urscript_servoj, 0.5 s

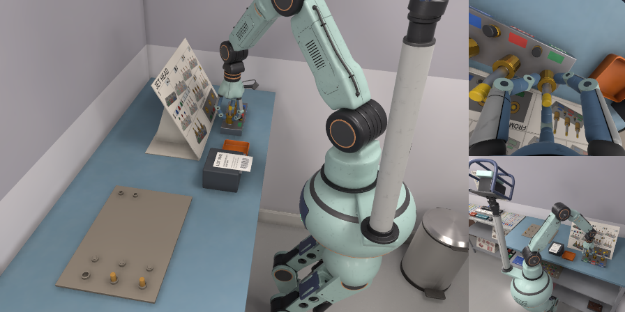R joints 42 30 105 8 39 -132, 352 -329 65, 1 0 -100, 10 99 0, 25, tips 0 -21 146, 18 11 146, -18 10 146. Torso joints 282. Base. Camera 209 908 807, 7 -80 -60, -99 -13 6
servoj([0.7304, 0.5253, 1.8345, 0.1392, 0.6819, -2.3007])
rq_move(210)
set_thumb([0.000, -0.021, 0.146])
set_index([0.018, 0.011, 0.146])
set_middle([-0.018, 0.010, 0.146])
set_torso([0.282])
set_base([0.000, 0.000, 0.0000])

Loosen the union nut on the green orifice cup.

servoj([0.7108, 0.5067, 1.8689, 0.0825, 0.6260, -2.2885])
rq_move(195)
set_thumb([0.000, -0.024, 0.146])
set_index([0.021, 0.013, 0.146])
set_middle([-0.021, 0.012, 0.147])
set_base([0.000, 0.000, -0.0001])
